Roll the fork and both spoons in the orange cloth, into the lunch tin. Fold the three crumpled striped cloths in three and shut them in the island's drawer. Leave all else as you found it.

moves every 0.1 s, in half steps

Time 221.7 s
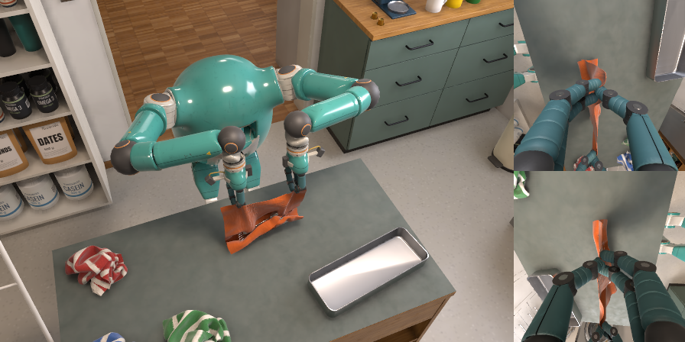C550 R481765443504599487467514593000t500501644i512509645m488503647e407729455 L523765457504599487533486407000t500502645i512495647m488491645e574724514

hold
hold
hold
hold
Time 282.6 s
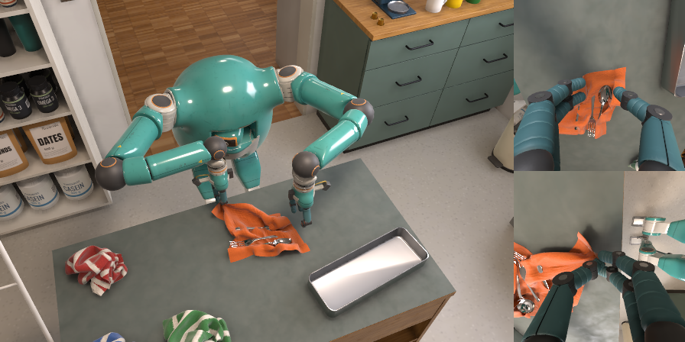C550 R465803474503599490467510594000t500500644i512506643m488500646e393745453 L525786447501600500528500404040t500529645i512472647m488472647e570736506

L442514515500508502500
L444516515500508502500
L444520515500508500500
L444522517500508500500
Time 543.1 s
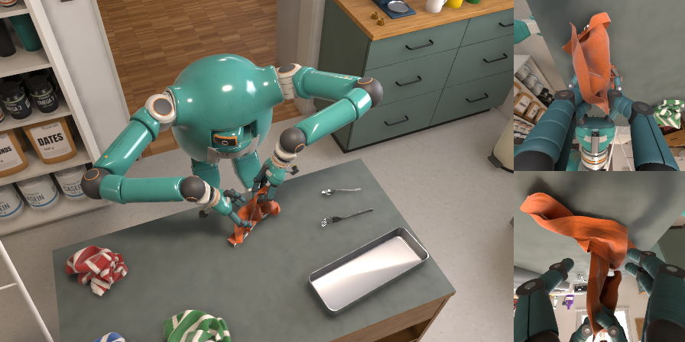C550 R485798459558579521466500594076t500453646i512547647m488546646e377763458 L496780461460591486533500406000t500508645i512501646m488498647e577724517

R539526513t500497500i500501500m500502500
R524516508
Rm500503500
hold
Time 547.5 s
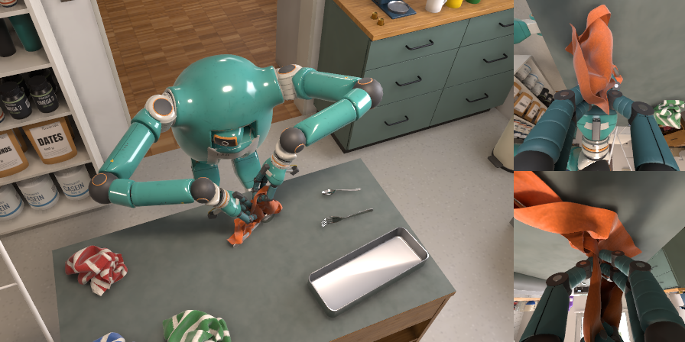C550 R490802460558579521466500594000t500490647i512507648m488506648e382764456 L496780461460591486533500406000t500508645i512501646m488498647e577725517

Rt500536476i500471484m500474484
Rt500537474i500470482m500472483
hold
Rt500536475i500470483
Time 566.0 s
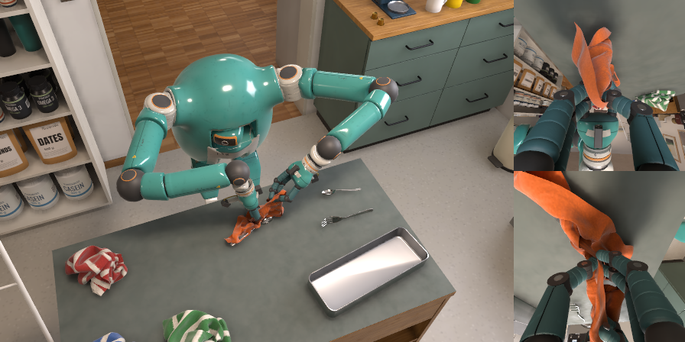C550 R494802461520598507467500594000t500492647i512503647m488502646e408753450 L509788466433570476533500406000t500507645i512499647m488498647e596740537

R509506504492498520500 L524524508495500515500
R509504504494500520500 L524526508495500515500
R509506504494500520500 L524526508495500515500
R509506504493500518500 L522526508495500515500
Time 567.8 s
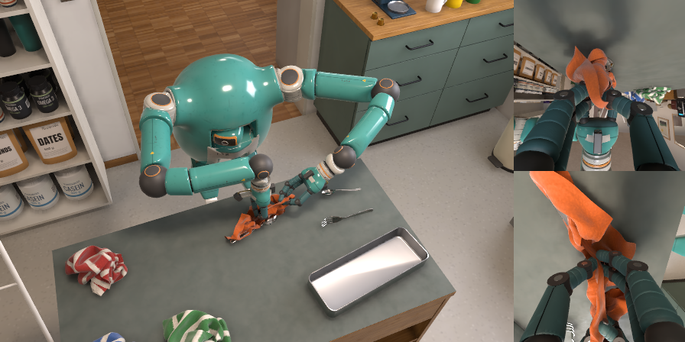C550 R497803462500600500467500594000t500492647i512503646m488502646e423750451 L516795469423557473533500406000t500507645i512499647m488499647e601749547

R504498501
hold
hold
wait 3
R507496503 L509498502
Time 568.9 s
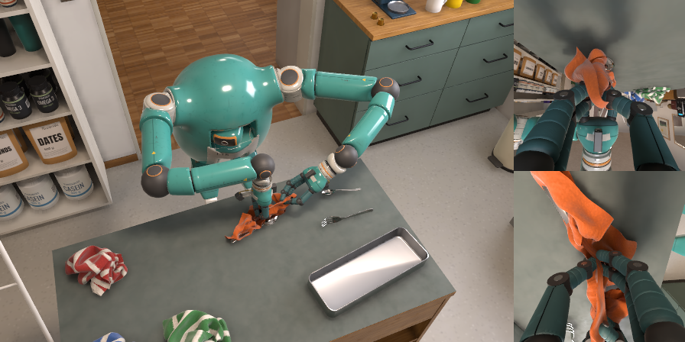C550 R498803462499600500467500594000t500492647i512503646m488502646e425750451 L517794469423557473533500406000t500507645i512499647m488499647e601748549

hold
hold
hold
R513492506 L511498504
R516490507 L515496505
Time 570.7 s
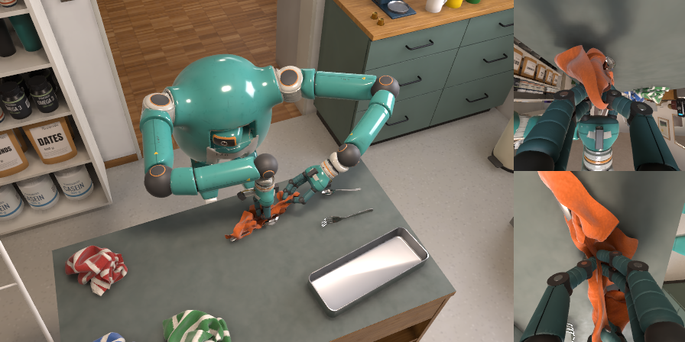C550 R499803462497600500467499595000t500492647i512504647m488503646e427750452 L519793470423557473533500406000t500507645i512499647m488499647e602748551

R525482512
hold
hold
R527482513 L522494506
R529480513 L524492508
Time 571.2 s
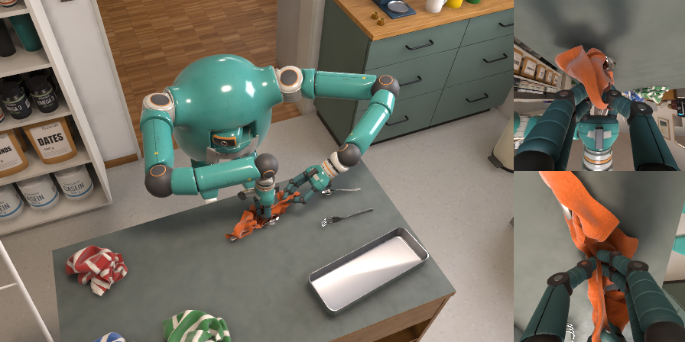C550 R499803462497600500467499594000t500492647i512504647m488503646e428750452 L520793470423557473533500406000t500507645i512499647m488499647e602748551

R529480513 L526492509
R529480513 L526492509
R527480513
hold
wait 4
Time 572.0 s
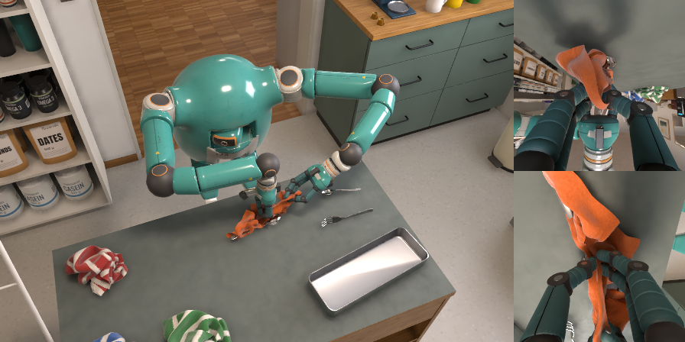C550 R500803463497600500467499595000t500492647i512504647m488503646e429749452 L521793470423557473533500406000t500507645i512499647m488499647e602748552

R525480512e509486502 L522494506
R527480513 L526492507
R529478515 L528490509
R529478513 L528490509
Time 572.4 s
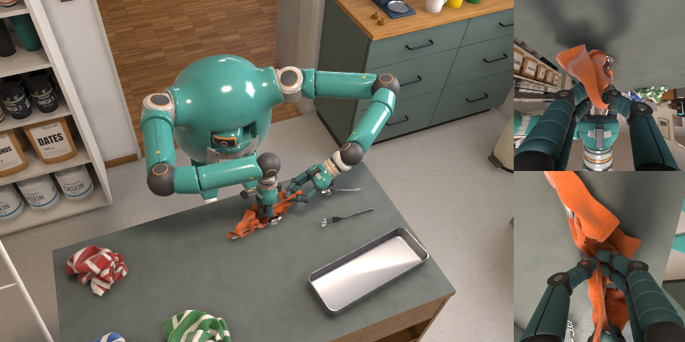C550 R501803463497600500467499594000t500491647i512504647m488503646e429749452 L522793471423557473533500406000t500507645i512499647m488499647e602748553

R527478511
hold
hold
hold
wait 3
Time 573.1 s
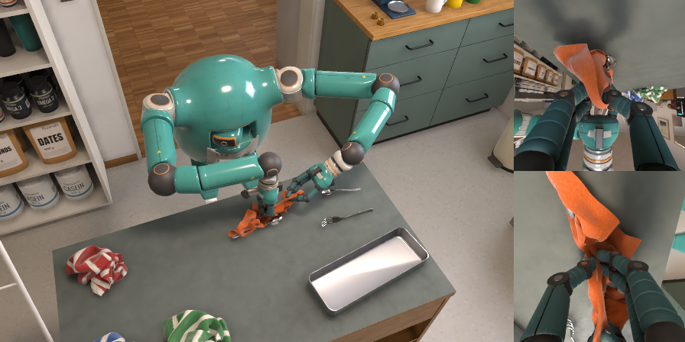C550 R502803463497600500467499594000t500491647i512504647m488503646e430749452 L522792471423557473533500406000t500507645i512499647m488499647e602748553

R525478512 L524490508
R527478513 L526490507
R527478513 L528490509
R527476511 L528490509
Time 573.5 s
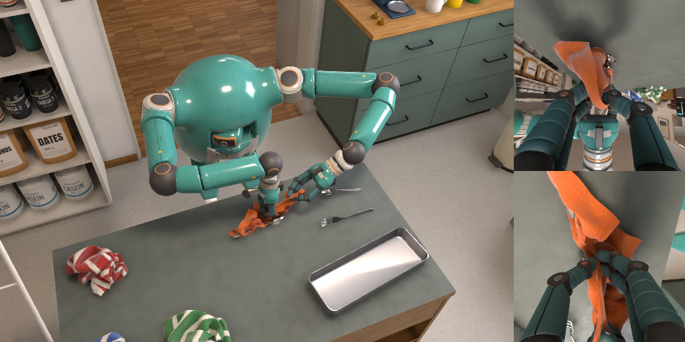C550 R503803464497600500467499594000t500491647i512504647m488503646e431748453 L523792471423557473533500406000t500507645i512499647m488499647e603747554

hold
hold
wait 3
R522478510
R525478512 L524490508
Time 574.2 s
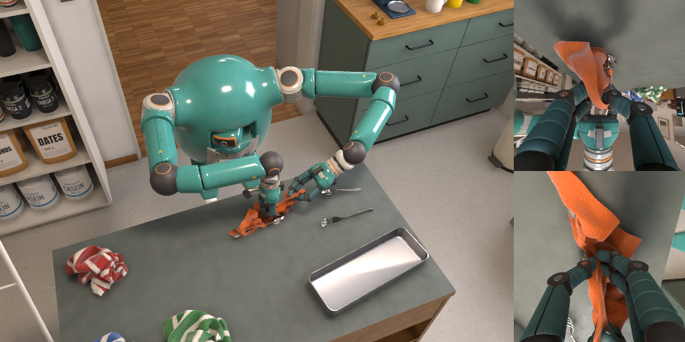C550 R503802464497600500467499594000t500491647i512504647m488503646e431748453 L524792471423557473533500406000t500507645i512499647m488499647e603747554

R527476513 L528488509
R527474513 L530488508
R527476511 L530488508
R525476512 Le501486516
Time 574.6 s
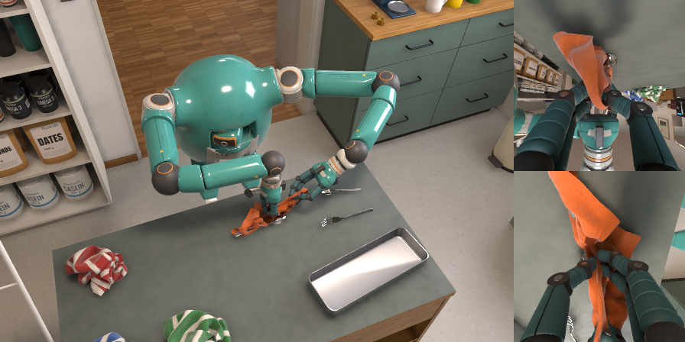C550 R504802464498600500467499594000t500491647i512504647m488503646e432748453 L525791472422557473533500406000t500507645i512499647m488499647e603747555

hold
hold
hold
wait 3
R522476510 L526490507
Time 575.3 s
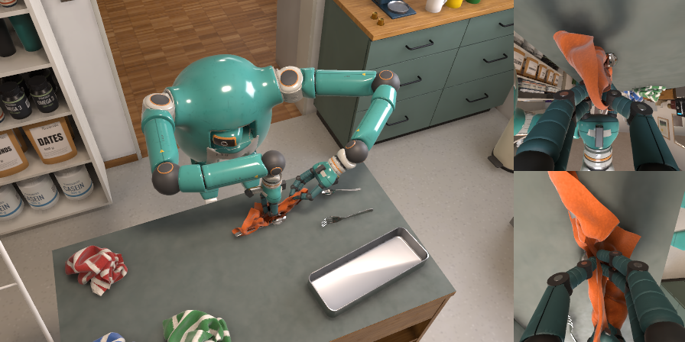C550 R504802464498600500467499594000t500491647i512504647m488503646e433748453 L525791472423557473533500405000t500507645i512499647m488499647e603746555

R525474512 L528490509
R525474512 L531488510
R525474512 L531488510
hold
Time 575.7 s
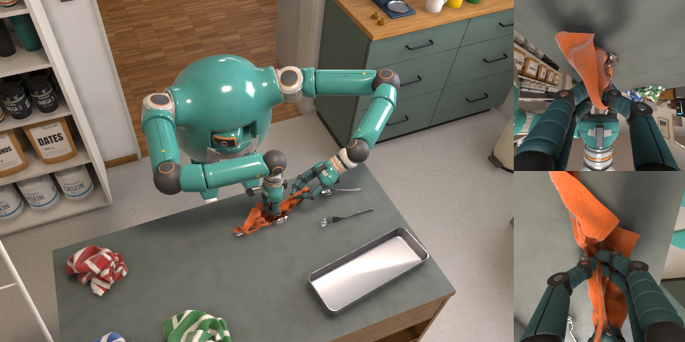C550 R506802465498600500467499594000t500491647i512504647m488503646e434748453 L526791473422557473533500405000t500507645i512499647m488499647e603746556

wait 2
R522474510 L528488507
R525472512 L530486508
R525472512 L532486510
R525472512 L532486510
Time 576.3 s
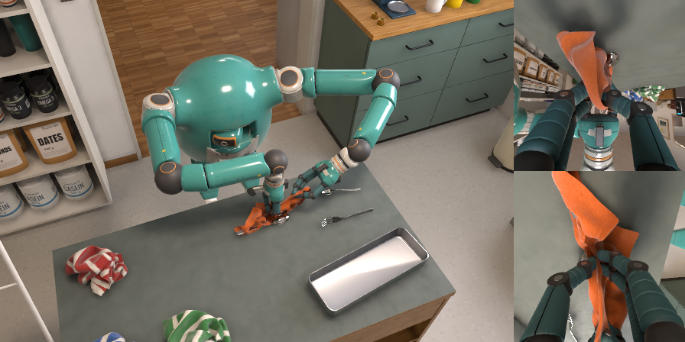C550 R506802465498600500467499594000t500491647i512504647m488503646e435748454 L527791473422557474533501405000t500507645i512499647m488499647e603746557

hold
L528488507
hold
hold
R520472510 L528486509
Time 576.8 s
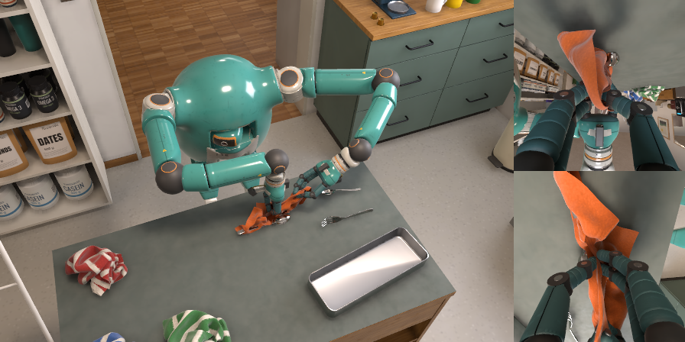C550 R507801465498600500467499594000t500491647i512504647m488503646e435748454 L528790473422557474532500405000t500507645i512499647m488499647e603745557

R522472510 L532486508
R524470510 L534486510
R524470510 L532486510
L530486508
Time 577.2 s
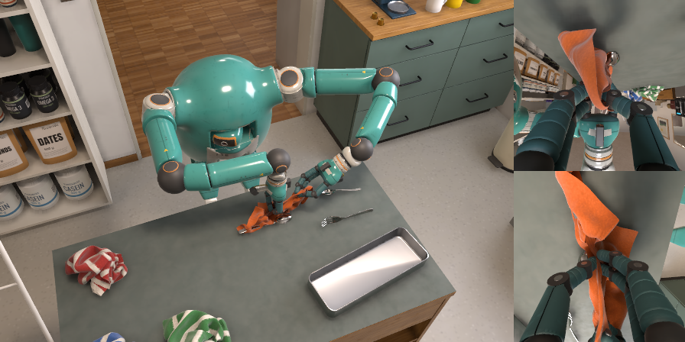C550 R508801466498600500467499594000t500491647i512504647m488503646e436748454 L529790474422557474533501405000t500507645i512499647m488499647e603745558

hold
hold
hold
R520470510 L530486508
R522470510 L532484510
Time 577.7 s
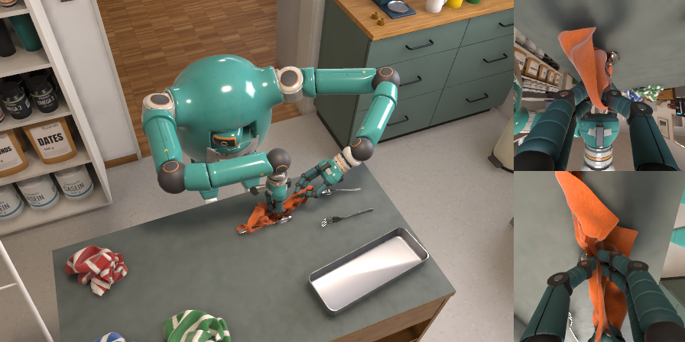C550 R509801466498600500467499594000t500491647i512504647m488503646e437748454 L529790474422557474532501405000t500507645i512499647m488499647e603745559

R522470510 L534484510
R522470510 L534484510
hold
R516470509
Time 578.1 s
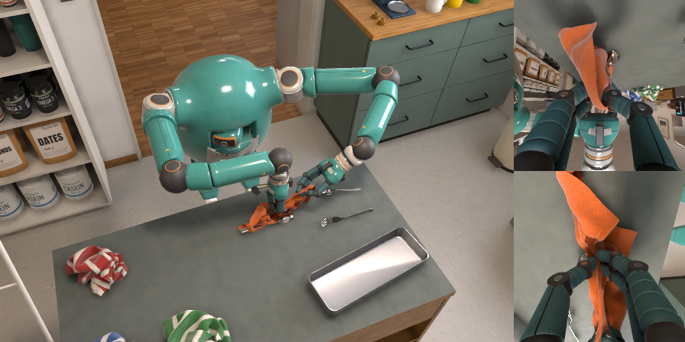C550 R510801466498600500467499594000t500491647i512504647m488503646e438748455 L530789474422557474532501405000t500507645i512499647m488499647e603745559

hold
hold
hold
R518470509 L531486510
R520468508 L532484510
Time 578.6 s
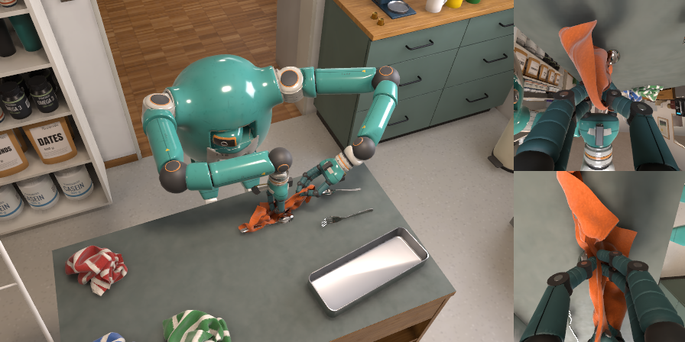C550 R510801466498600500467499594000t500491647i512504647m488503646e438748455 L531789474422557474532501405000t500507645i512499647m488499647e603745560

R522468510 L534484510
R522468510 L534484510
hold
hold
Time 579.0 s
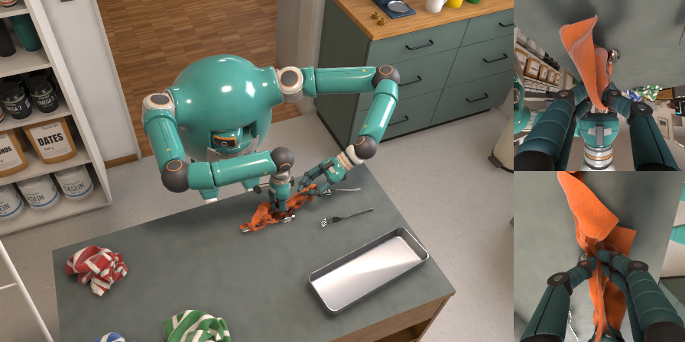C550 R511801467498600500467499594000t500491647i512504647m488503646e439748455 L532789474422557474532501405000t500507645i512499647m488499647e603744560

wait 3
R516468509 L531484510
R518468509 L532484510
R520468510 L534484510
R520466510 L535484512
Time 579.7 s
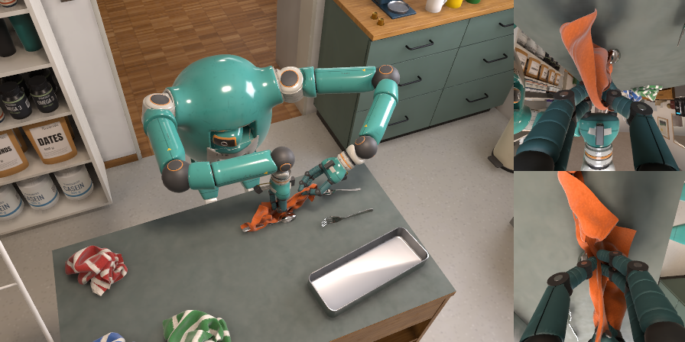C550 R512800467498600500467499594000t500491647i512504647m488503646e439748455 L532789475422557474532501405000t500507645i512499647m488499647e603744561

L532484510
hold
R516468507
hold
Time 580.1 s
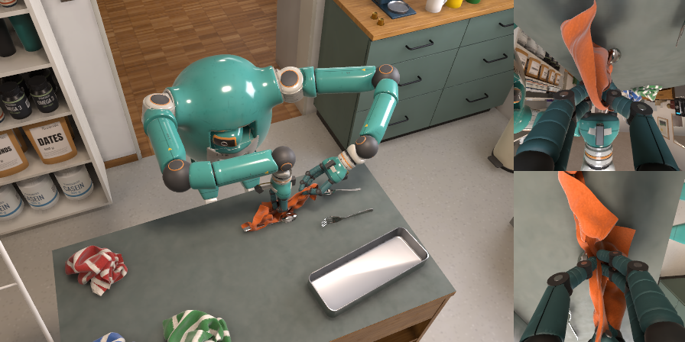C550 R512800467498600500467499594000t500491647i512504647m488503646e440747455 L533789475422557474532501405000t500507645i512499647m488499647e603744561

R514470508
R511476506 L524494508499498496500
R507482505499500494500 L520502506
R505488505 L513506506499496494500
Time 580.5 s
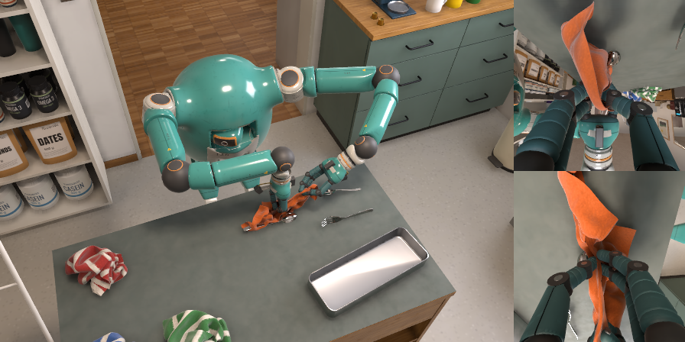C550 R512801467500600500467500594000t500491647i512504647m488503646e439748455 L533790475424559473533500406000t500507645i512499647m488499647e603744561

R503494504 L509512504501496494500
R500500502499500496500 L505512503503498493500
R498504500 L500516500503498493500
R495508497 L496516499501500494500
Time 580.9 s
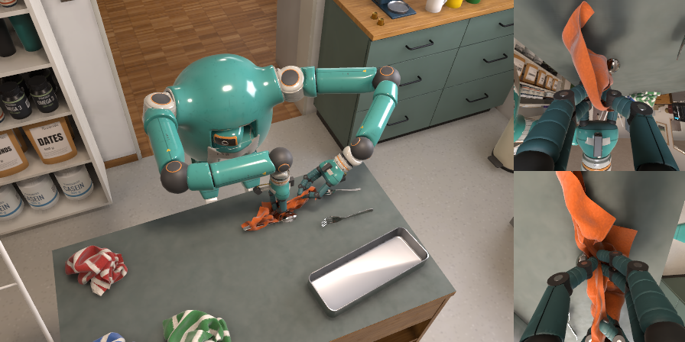C550 R512802467501600500466500594000t500492647i512504647m488503646e438749454 L532794475427562473534500406000t500507645i512499647m488499647e603745559

R493512497500500498500 L494516499501500494500
R493510497 L496510501
hold
hold
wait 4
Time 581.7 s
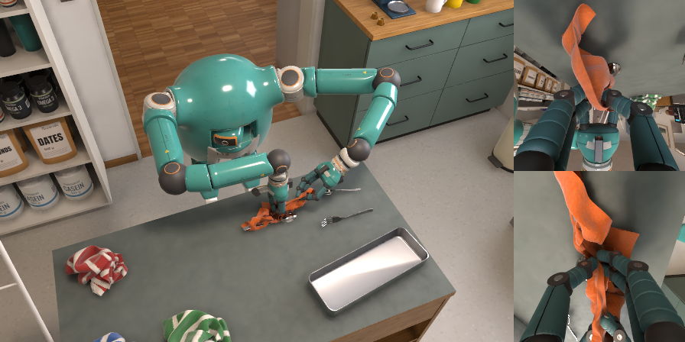C550 R511804467502600500466501594000t500492647i512504647m488503646e436750454 L531796475428564473534499406000t500507645i512499647m488499647e603746558

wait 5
L502500500
R497502494 L502500498502500498500 B499500500
R497502493 L501500494 B497501500
R496502491 L500498492 B496502500
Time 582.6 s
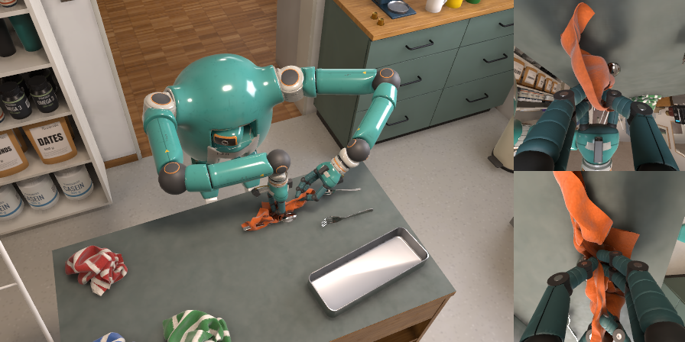C550 R511804467502600500466501594000t500492647i512504647m488503646e436750454 L530796474428564473534499406000t500507645i512499647m488499647e603746557

R498502488 L502498491 B495502500
R499502484 L504500487 B494502500
R496502480e496494499 L503500483 B492503500
R496502478 L501498482 B491503500
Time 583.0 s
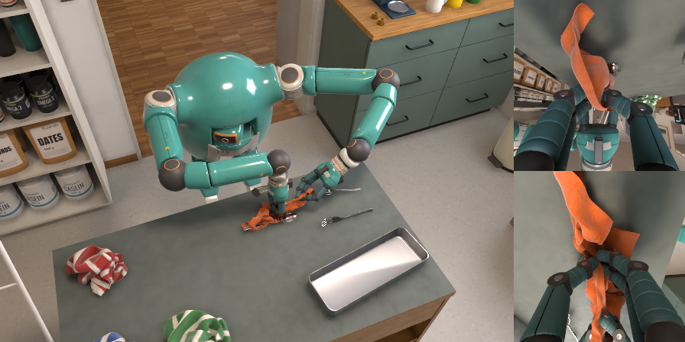C550 R511804467502600500466501594000t500492647i512504647m488503646e436750457 L530796474428564473534499406000t500507645i512499647m488499647e603747558

R498502478 L502498481 B490503500
R495502474 L502500477 B489504500
R495502473 L501500475e496498478 B489504500
R496502470 L503500473 B488505500
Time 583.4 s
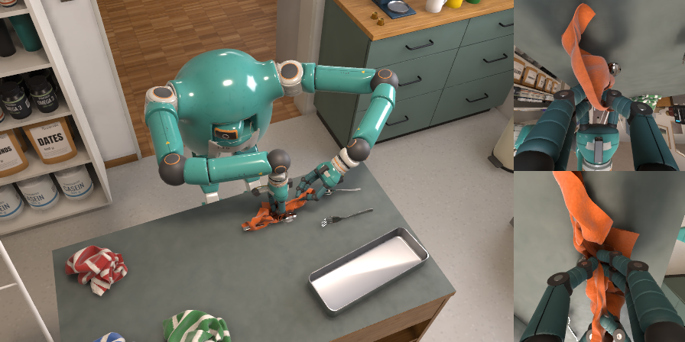C550 R511804467502600500466501594000t500492647i512504647m488503646e435750463 L531796474428564473534499406000t500507645i512499647m488499647e602748558

R496502468 L501500471 B487505500
R495502466 L500500469 B486505500
R495502466 L502498469 B485505500
R495504464 L502500467 B485505500
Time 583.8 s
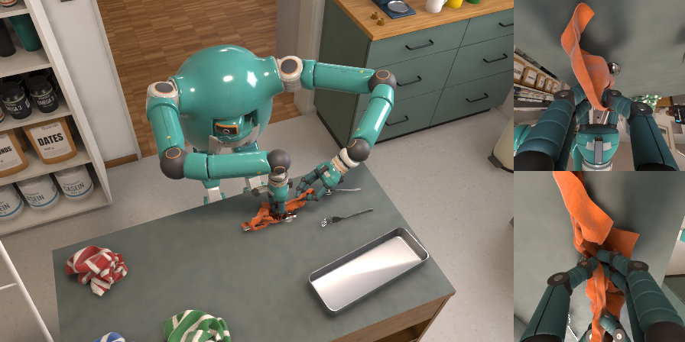C550 R511803467502600500466501594000t500492647i512504647m488503646e435750470 L530796474428564473534499406000t500507645i512499647m488499647e600749559

R497504464 L502500467 B485505500
R497504464 L501500465 B484506500
R495502464 L501500465 B484506500
R495502464 L502498467 B484506500
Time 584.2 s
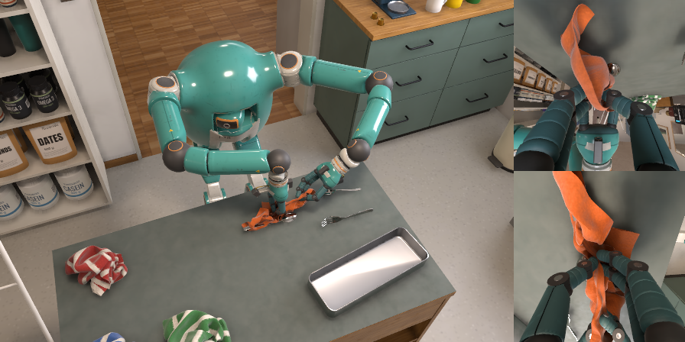C550 R511803467502600500466501594000t500492647i512504647m488503646e436751476 L530796475428564473534499406000t500507645i512499647m488499647e598751560

R495504464 L500498467 B485506500
R495504462 L500500467 B485505500
R497502464 L502500467 B485505500
R495504466 L502500467 B485505500
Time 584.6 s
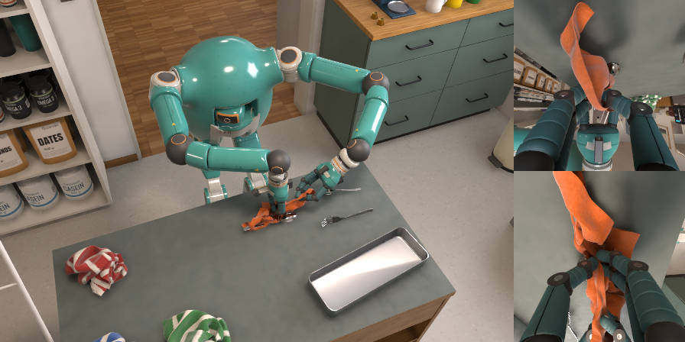C550 R511803467502600500466500594000t500492647i512504647m488503646e437751483 L530796474428564473534499406000t500507645i512499647m488499647e596752561

R496504468e503494504 L503500471 B486505500
R496504468 L501500471 B486505501
R496502468 L501500471 B487505501
R497506472 L501502475 B488505500
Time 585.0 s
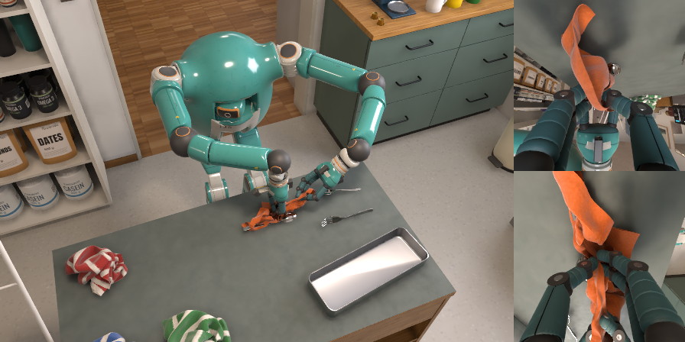C550 R511804467502600500466501594000t500492647i512504647m488503646e439750490 L531796475428564473534499406000t500507645i512499647m488499647e593753562

R497502474 L502500477 B489504500
R497504474 L502500477 B490503500
R495502476 L502498479 B491503500
R496502480 L501500482 B492503500
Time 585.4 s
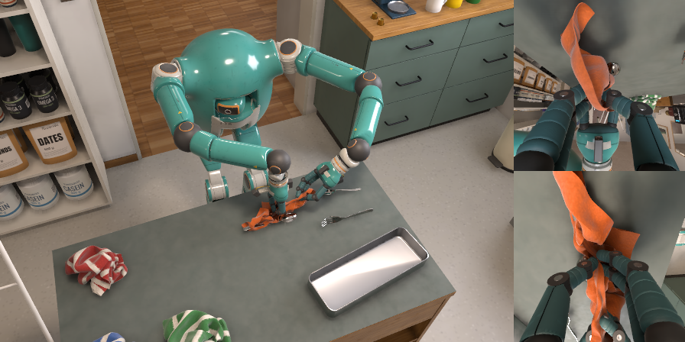C550 R511803467502600500466501594000t500492647i512504647m488503646e441750496 L530796474428564473534499406000t500507645i512499647m488499647e590754563

R497504482 L501500485 B493503500
R497504484 L504500489 B495502500
R496504489 L502500491 B496501500
R496504491 L503500493 B497501500
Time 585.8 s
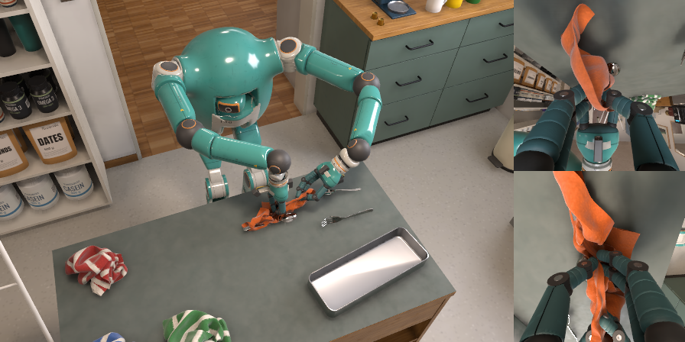C550 R511804467502600500466501594000t500492647i512504647m488503646e443751499 L530796474428564473535499406000t500507645i512499647m488499647e589755563

L501500496
hold
hold
hold
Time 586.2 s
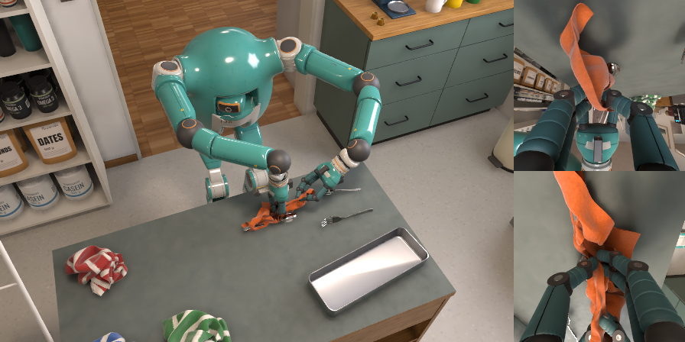C550 R511804467502600500466501594000t500492647i512504647m488503646e443751499 L530796474428564473535499406000t500507645i512499647m488499647e588755563

hold
R499500504500492500500 L494500513502496498500
R495502507500482500500 L489502527502492498500
R491504508500480502500 L488502531501490496500
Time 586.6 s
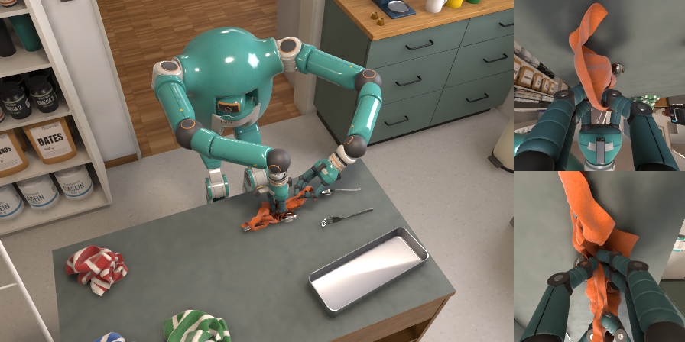C550 R511804468502600500458501591000t500492647i512504647m488503646e442751499 L529796478430565470538499408000t500507645i512499647m488499647e590754566

R491504508500480502500 L486502531503490495500
R491502506500480502500 L485500529503490495500
R491502506500480502500 L483500528505490495500
R491502504500480500500 L483500528504490497500
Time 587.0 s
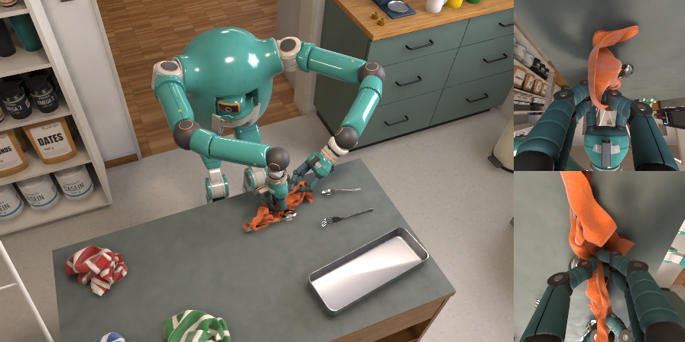C550 R509804470500600500445500584000t500492647i512504647m488503646e441751499 L525796483434567466545499411000t500507645i512499647m488499647e593750571

R491502504500480500500 L481502526504490497500
R490502502500480500500 L476500523503490495500
R488502502500480500500 L472500524503490495500
R488502502500480500500 L472500522504492497500
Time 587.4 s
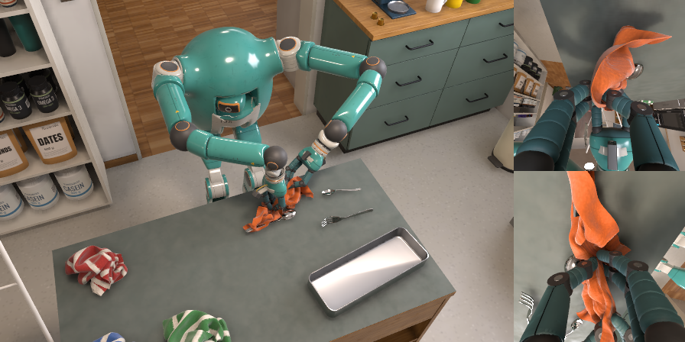C550 R508804471500600500433500574000t500492647i512504647m488503646e438751498 L520796487438569462552499415000t500507645i512499647m488499647e594745573

R490502502500480500500 L474500521504492497500
R493502503500482500500 L480500524504492497500
R495500507500486500500 L487500527504494497500
R501500514 L500502531
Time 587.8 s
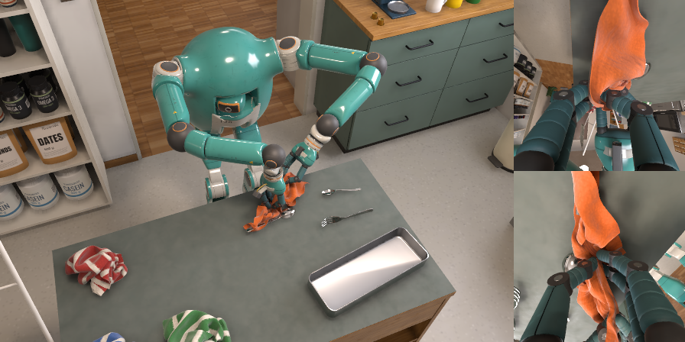C550 R507804473500600499424501565000t500492647i512504647m488503646e436751497 L516796491441570459557499418000t500507645i512499647m488499647e594742574

R505502517 L510502531
R507500513502500500500 L511502524502500500500
hold
hold
hold
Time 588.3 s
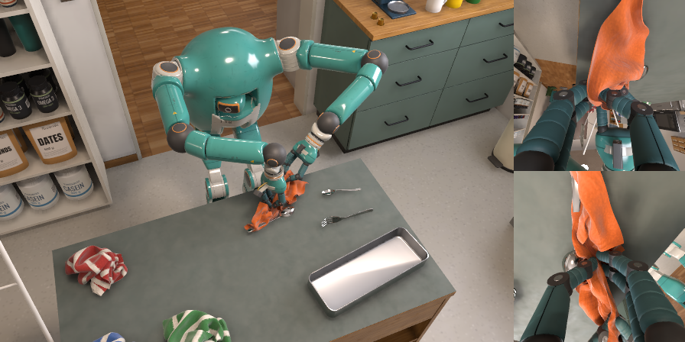C550 R507804474500600499424500565000t500492647i512504646m488504646e436752497 L517796493441570458557499418000t500507645i512499647m488499647e595741577

R506498509 L505500517
R507498515 L506500521
R507496517 L508500523
R510494518e504492501 L508500523
